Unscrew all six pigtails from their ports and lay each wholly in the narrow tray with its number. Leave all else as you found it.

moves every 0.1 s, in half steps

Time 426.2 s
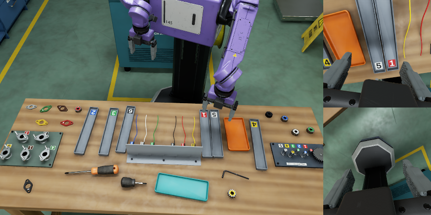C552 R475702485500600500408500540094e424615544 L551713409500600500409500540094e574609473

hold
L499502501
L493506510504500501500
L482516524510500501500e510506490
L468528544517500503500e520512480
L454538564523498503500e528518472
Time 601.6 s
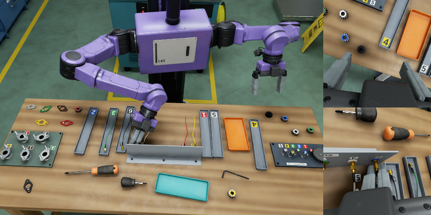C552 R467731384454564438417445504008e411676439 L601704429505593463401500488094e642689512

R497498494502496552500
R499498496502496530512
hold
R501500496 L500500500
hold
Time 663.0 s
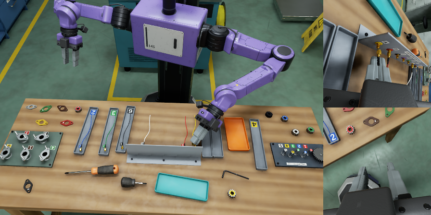C552 R395704471487593465406500534038e373687562 L527729386445556438427431503003e624694471

L504436513511504477500
L509416511517506469500
L518404510520508463500
L547408507521508462500
L575420504521508462500
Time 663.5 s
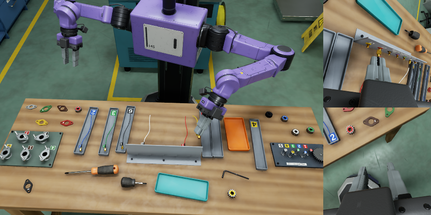C552 R395704471487593465406500534038e373687562 L531714388456572447415448499003e622690467

L605440500518508465500
L623458495517508469500
L634476492514506472500
L639488491514504474500
L640496490513504476500
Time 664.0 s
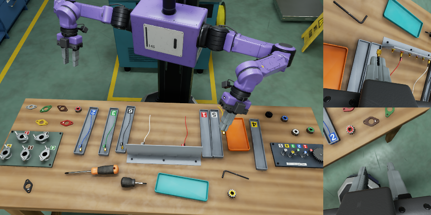C552 R395704471487593465406500534038e373687562 L555707387469585456406465499003e623689470

L641502488511504480500
L641510482511504480500
L638516474510502482500
L633524463510502482500
L620532450508502483500
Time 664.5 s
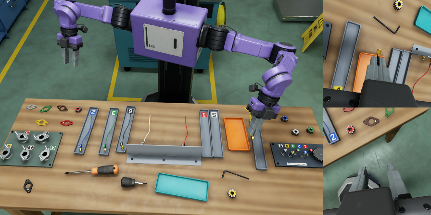C552 R395704471487593465406500534038e373687562 L581709383479591463403477499003e625691474

L593538443506502486500
L566542442504500490500
L538536450501500493500
L520526463
L508516477
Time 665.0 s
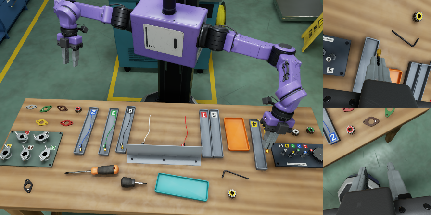C552 R395704471487593465406500534038e373687562 L591715373483593466402482500003e623689469

hold
hold
hold
hold
L501512501
L501524501
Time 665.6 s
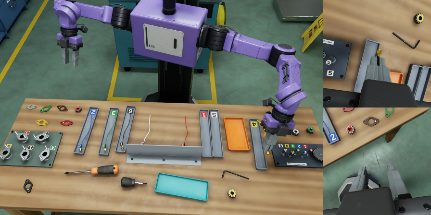C552 R395704471487593465406500534038e373687562 L592716372484592466402482499003e623689469

L503542503
L503556503
L501568501500498500500
L501572501500496500500
L501568501500494500500
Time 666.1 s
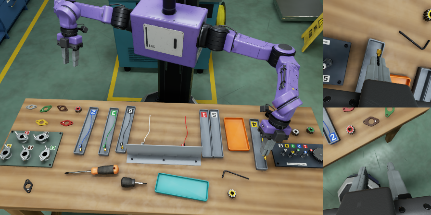C552 R395704471487593465406500534038e373687562 L592727373484593466402483499003e624691471

L500560500500494500500
L499548501500494500500
L500534500
hold
L501510501500498500510
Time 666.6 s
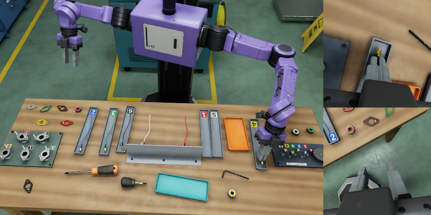C552 R395704471487593465406500534038e373687562 L592736373485593465402483495003e625693472

L500504500500498500506
hold
L500500500500500500500
hold
hold
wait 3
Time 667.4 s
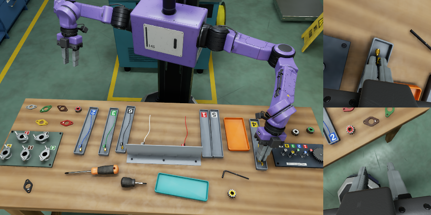C552 R395704471487593465406500534038e373687562 L592736373485593465402483495008e625693472

L500486500
L500468506
L500434520496500499500
L497410537493502496500
L479402552487502493500
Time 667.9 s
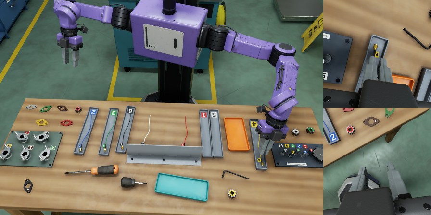C552 R395704471487593465406500534038e373687562 L592727376486592463401483496008e625693474

L452412560483504492509
L418436554482504490500
L393458543482504490500
L373474529482502490500
L364486520483502492500
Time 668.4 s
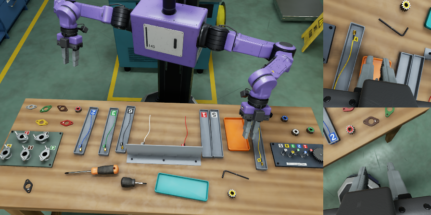C552 R395704471487593465406500534038e373687562 L575716384491587452401490499017e627693477

L359492515484502493500
L359496512484504493500
L359500509486504494500
L359502509486504494500e445468425
L359504506486504494500e435468421
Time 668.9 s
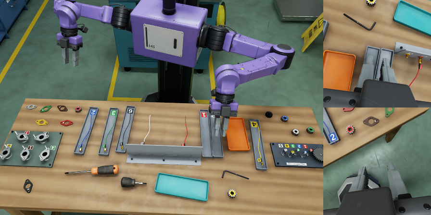C552 R395704471487593465406500534038e373687562 L548715386495583444400495501017e620687465

L359506503484502493500e425470417
L359512501484502493500e413468417
L363520496486502494500e409474421
L388540485490504496500
L421560475492502497500
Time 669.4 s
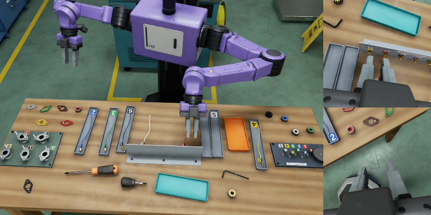C552 R395704471487593465406500534038e373687562 L522719385498578437400499503017e604681449

L455572472496502499500
L479570473
L493558479
L500540486
L501524493
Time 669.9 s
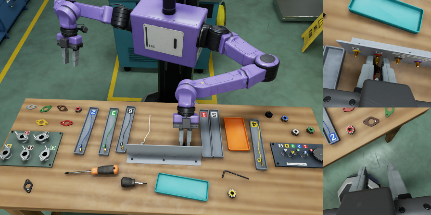C552 R395704471487593465406500534038e373687562 L518731381498577436400500503017e598684445

hold
hold
hold
hold
hold
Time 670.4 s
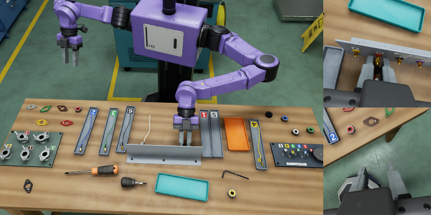C552 R395704471487593465406500534038e373687562 L518732381498577436400500504017e598684445

L500500500500500500483
L500500500499500504500
L499498499502500527500
L497496500503500557500
L494496500505500595500
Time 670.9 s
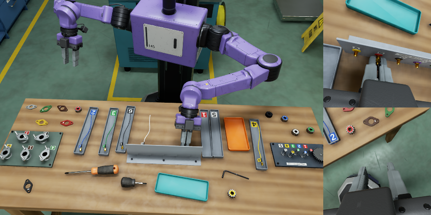C552 R395704472487593465406500534038e373687562 L518732381485576437401483504008e602686447

L494494500503500622500
L494494500505498629500
L496492501505498620500
L496494501506498590500
L499494501504498561500
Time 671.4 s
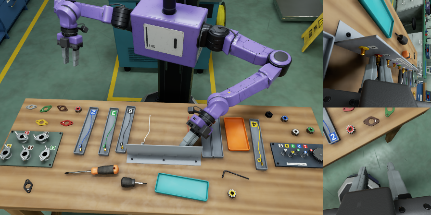C552 R395704472487593465406500534038e373687562 L516731381436545438440420503008e619694462

L500496503503498534500
L501498501500500514510
L501498501500500489507
L504500501500500460500
L504502501498500422500
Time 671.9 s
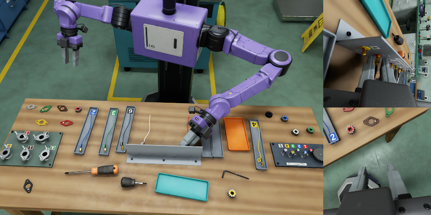C552 R395704471487593465406500534038e373687562 L517730381437546438440420502015e620695464

L507504501497500387500
L507504501495500360500
L510500501494500344500
L511496500492500335500e327416388
L513492501492500332500e302418402
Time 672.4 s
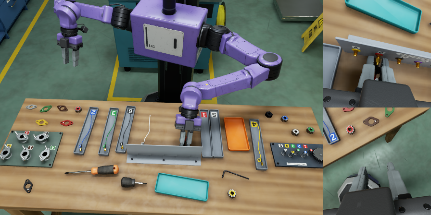C552 R395704471487593465406500534038e373687562 L518732381497577436400500504015e602684447

L513488499492500332500e286428423
L510486499491500339500e285444447
L507486499491500370500e323462471
L503488500493500408500e374478488
L503490500496500448500e428492496
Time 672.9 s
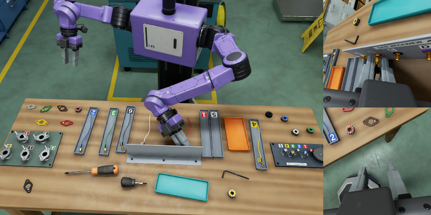C552 R395704471487593465406500534038e373687562 L520731381557549434437577503015e567674437

L503494500497500475485
L500498500499500504500
L497500500502500533500
L494502500503500574500e599514508
L492502500506500613500
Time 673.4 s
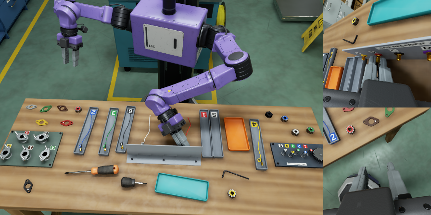C552 R395704471487593465406500534038e373687562 L520731381548557434426567503008e568674437

L490502501506498644500e691550543
L490500501506498658500e705568568
L490498501506496664500e698582593
L489496500508498665500
L490494501506498661500
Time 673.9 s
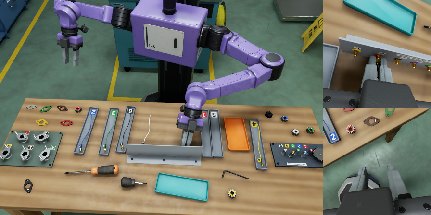C552 R395704472487593465406500534038e373687562 L518732381472573437405468505008e605686449

L493492501508498654500
L496492501505498623500
L497494503506498585500
L500496503504498547500
L500498503503498523510
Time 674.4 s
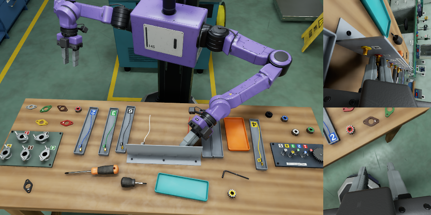C552 R395704471487593465406500534038e373687562 L516731381433541438447415502008e620695464

L501498501501498496507
L504500501500500469500
L506502500498500428500
L506504500497500390500
L507504501495500360500e405446403
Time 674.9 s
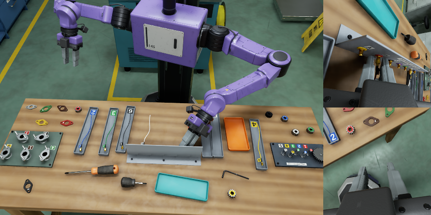C552 R395704471487593465406500534038e373687562 L517731380451561437421439503015e617693460

L508500503495500343500
L511496503494500333500
L513492501494500330500e304418399
L511490500492500332500e289428420
L511488500491500339500e288446444
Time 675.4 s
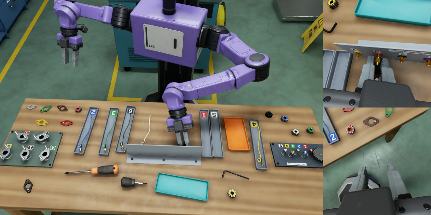C552 R395704471487593465406500534038e373687562 L520732381529571436409540504015e587679440

L507486499491500367500e320464468
L504488499494500404500
L501490499496500442500
L501496501497500472485
L500498500500500503500
